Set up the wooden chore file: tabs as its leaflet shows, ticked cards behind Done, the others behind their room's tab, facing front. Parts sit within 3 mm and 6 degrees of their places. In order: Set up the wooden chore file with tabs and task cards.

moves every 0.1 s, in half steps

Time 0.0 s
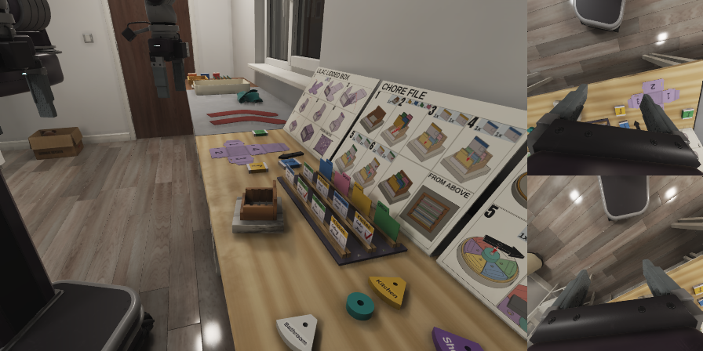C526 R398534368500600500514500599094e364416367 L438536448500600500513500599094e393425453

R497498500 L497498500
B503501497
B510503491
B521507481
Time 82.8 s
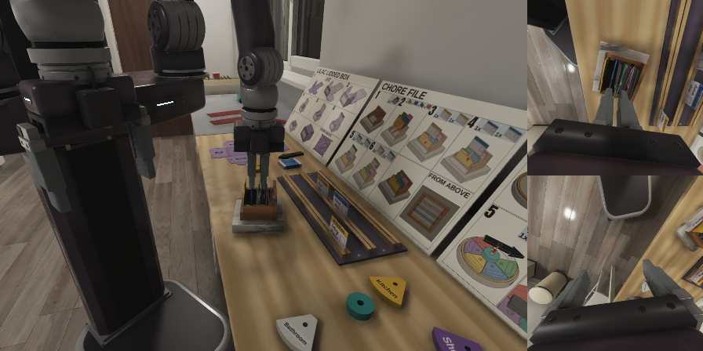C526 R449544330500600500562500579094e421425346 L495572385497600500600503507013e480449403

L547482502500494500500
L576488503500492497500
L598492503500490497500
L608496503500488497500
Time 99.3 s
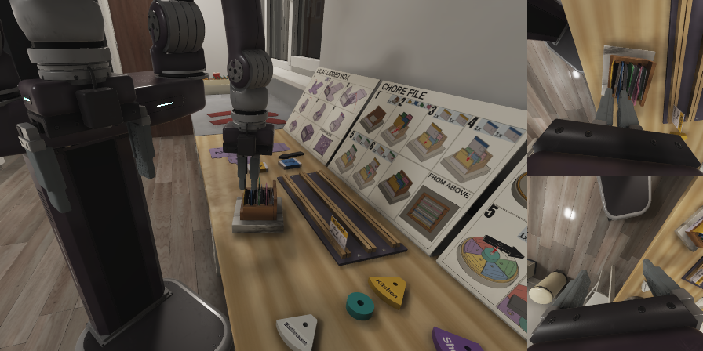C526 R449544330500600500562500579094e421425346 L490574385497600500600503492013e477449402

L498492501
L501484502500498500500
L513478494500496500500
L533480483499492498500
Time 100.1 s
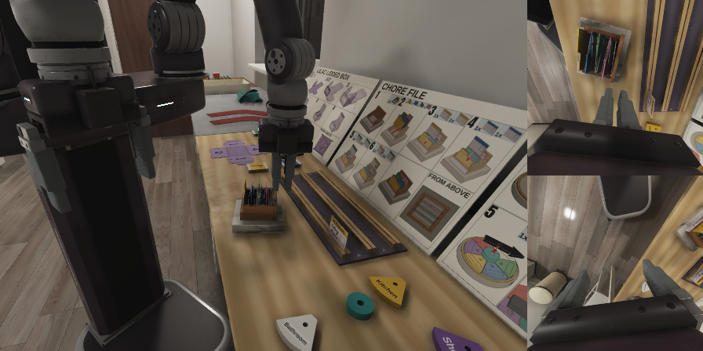C526 R449544330500600500562500579094e421425346 L510569375497600500600503507013e484450400

L598500448499480496500
L596504449499480496500
L587512454499482496500
L574522460500486497500
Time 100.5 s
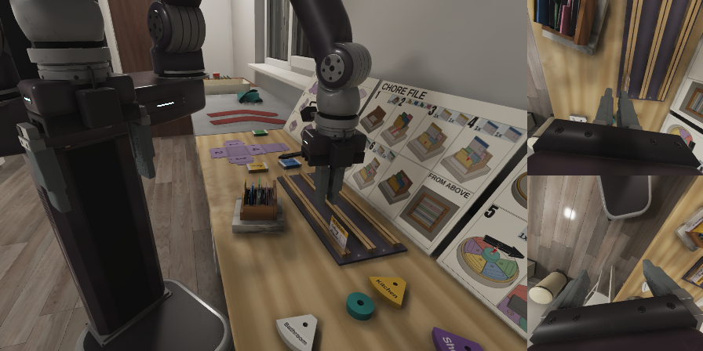C526 R449544330500600500562500579094e421425346 L529571365499600500598501520013e494459396

L552530471500488497500
L534534481499490496500
L519532489497492497500
L509524495
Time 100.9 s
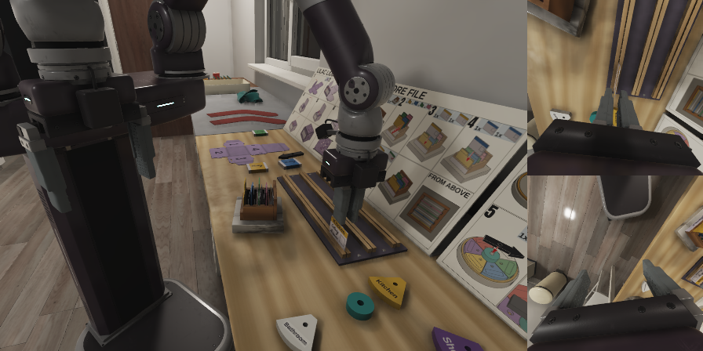C526 R449544330500600500562500579094e421425346 L536578361499600500597501526013e499469392

L502518499499496498500
L500510500
L498504501
L498502501
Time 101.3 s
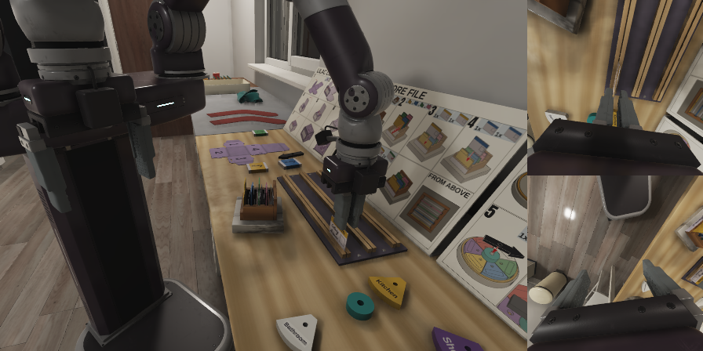C526 R449544330500600500562500579094e421425346 L536580361500600500596500528013e500471392

hold
hold
hold
L497508500
L497518500
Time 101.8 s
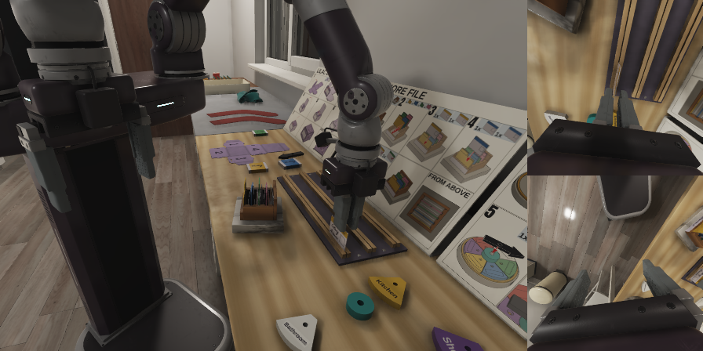C526 R449544330500600500562500579094e421425346 L536582361500600500596500527013e500471392

L497518500
L498510501
L498504501
hold
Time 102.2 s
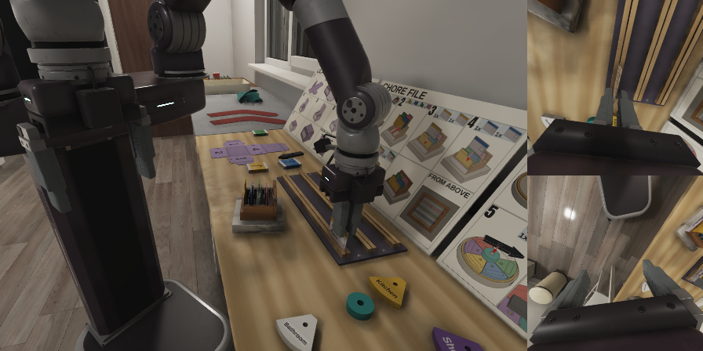C526 R449544330500600500562500579094e421425346 L536584361500600500596500527013e500474391

hold
L498498501500500500487
hold
hold
hold
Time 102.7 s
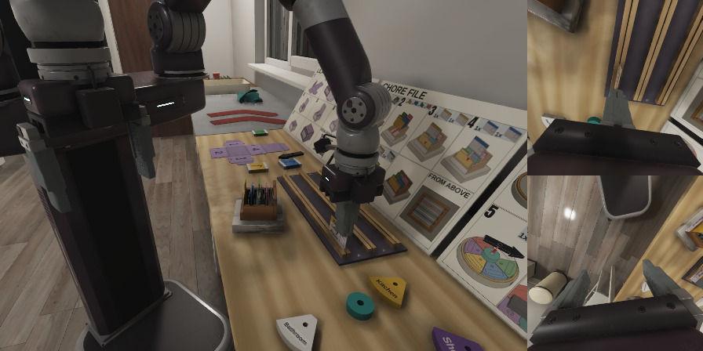C526 R449544330500600500562500579094e421425346 L536584361500600500596500527000e501474391

L498496501
L498492501
L498484501
L498470501
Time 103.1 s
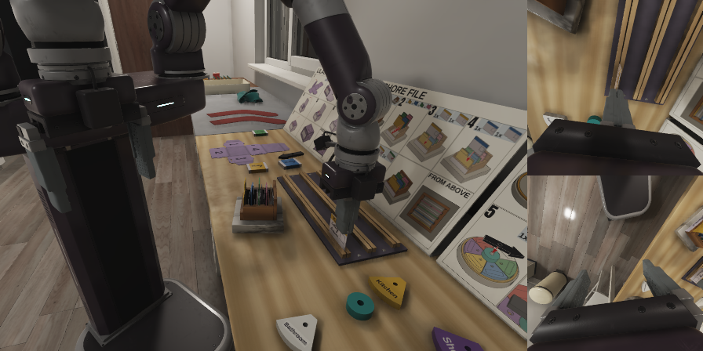C526 R449544330500600500562500579094e421425346 L535582361500600500596500527000e500473391

L498456501
L497444503502504499500
L491434505502510499500
L473424515500514500500
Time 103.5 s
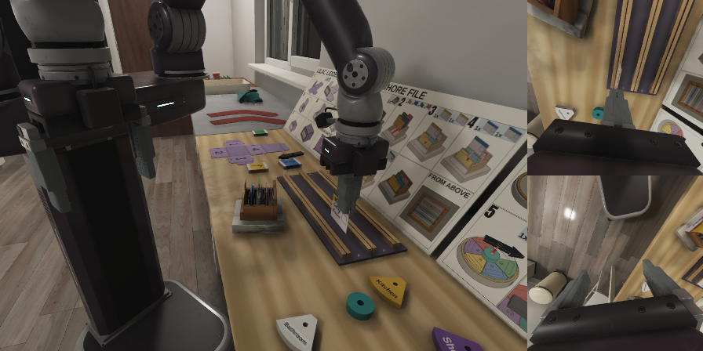C526 R449544330500600500562500579094e421425346 L535570362501600500597499523000e497464393

L453422525500514500500
L431438536502516499500
L414462544502516499500
L407482548500516500500
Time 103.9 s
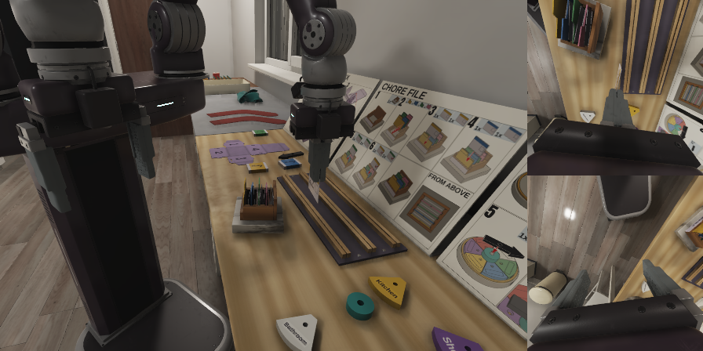C526 R449544330500600500562500579094e421425346 L520559369502600499599498512000e487449400

L404494551500516500500
L405500549503516500500
L411500547503516500500
L420500542501514502500
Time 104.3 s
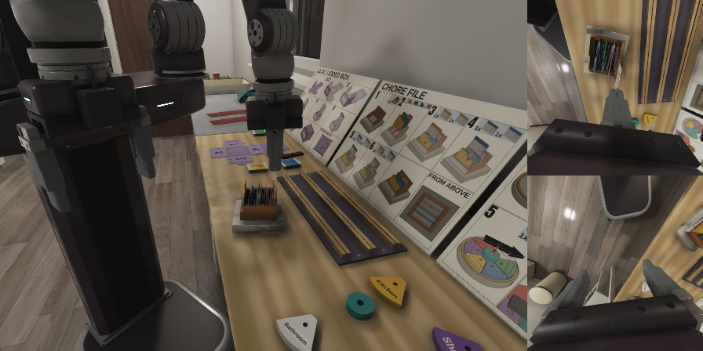C526 R449544330500600500562500579094e421425346 L502559379503600500600497501000e476442405

Re502500499 L431502536501512502500e461488523
L445502528500510500500
L457504524500508500500
L467506517
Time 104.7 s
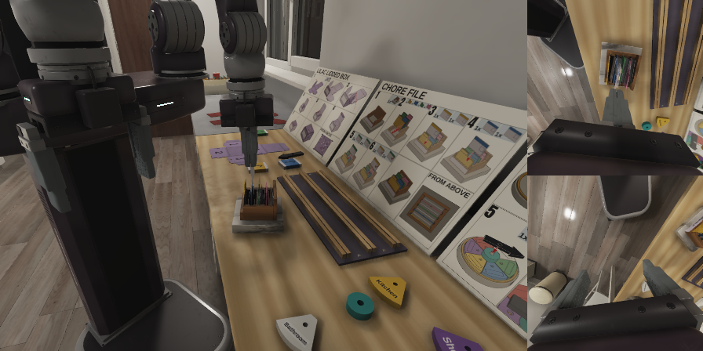C526 R449544330500600500562500579094e421425346 L491560384504600499600496494000e469440409

L476506512501504502500
L485506507e502498493
L493504504e508498491
L497504503e508498491
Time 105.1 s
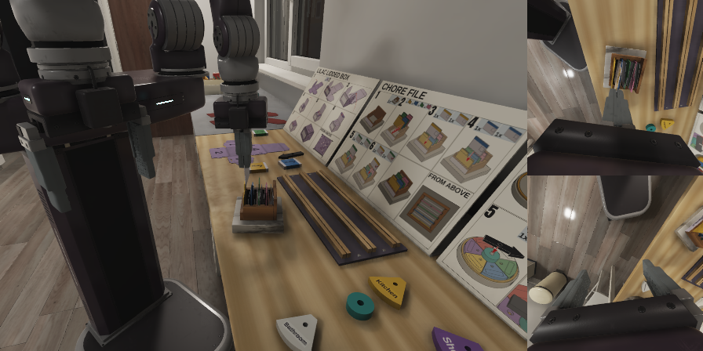C526 R449544330500600500562500579094e422425345 L489561385503600500600497493000e469439408

Re496502501
hold
hold
hold
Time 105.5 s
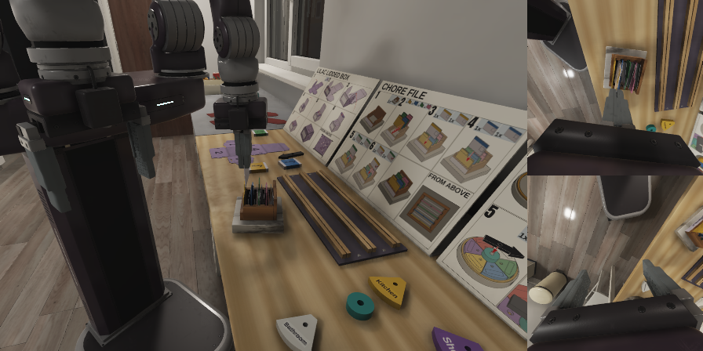C526 R449544330500600500562500579094e421425345 L489561386503600500600497493000e469440408

hold
L499512498
L499524498
L497536500
